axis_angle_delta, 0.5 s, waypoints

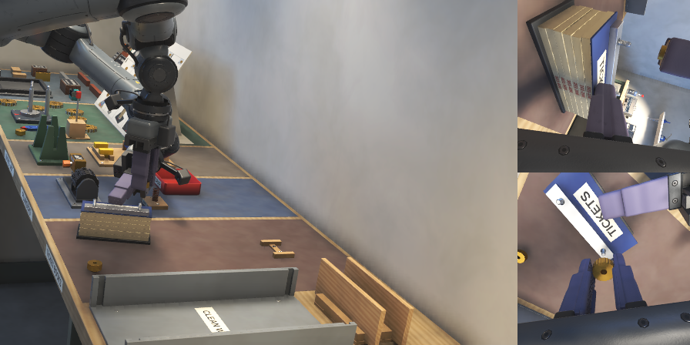R 430 -140 122, 0 0 -100, 67 74 0, 24. L 400 -84 67, -59 -74 -33, -21 -26 94, 0. Base. Camera -3 -1486 577, 43 86 -28, 90 -40 15

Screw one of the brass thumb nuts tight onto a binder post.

right position: 0.0 -0.1 -2.4; rotation: 0.05 -0.03 -1.00 0.2; gripper: 0.0
left position: 0.0 0.0 -0.3; rotation: 0.89 -0.31 0.34 0.5
base: 0.0 0.0 0.0
